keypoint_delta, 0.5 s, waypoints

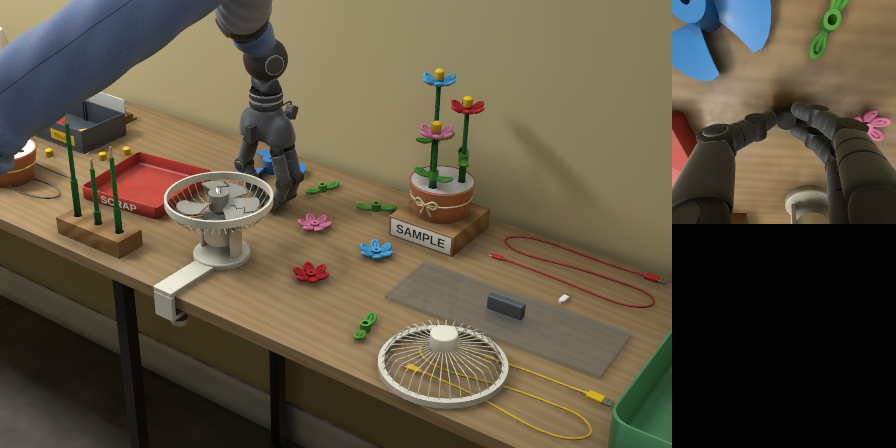R -115 881 1688, -1 100 0, 79 0 -62, 16, tips 0 -20 176, 15 18 178, -15 19 178. Base. Camera 903, 1 49 87, 100 -1 0

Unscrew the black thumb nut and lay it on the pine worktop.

R500500500484500512516500487t500490500i500511500m500511500 B500500500
